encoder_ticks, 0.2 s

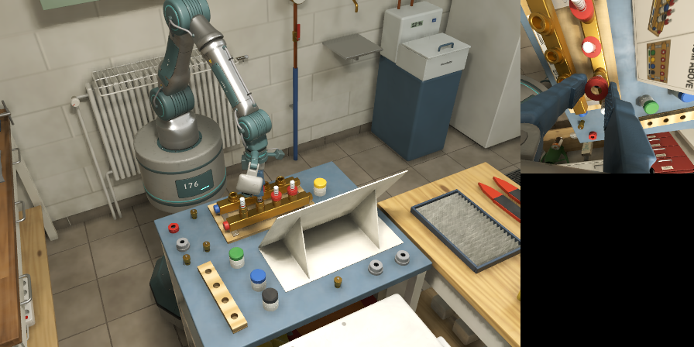R joints -15 22 115 0 42 134, 490 120 1012, 0 0 -100, 88 -48 0, 33. Torso joints 226. Base. Camera 1512 -313 1973, -72 31 -63, 43 90 -5
1880,2303,3360,2046,2527,3569,33,226,0,0,2048

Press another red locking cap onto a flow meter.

1879,2321,3370,2046,2500,3570,24,226,0,0,2048
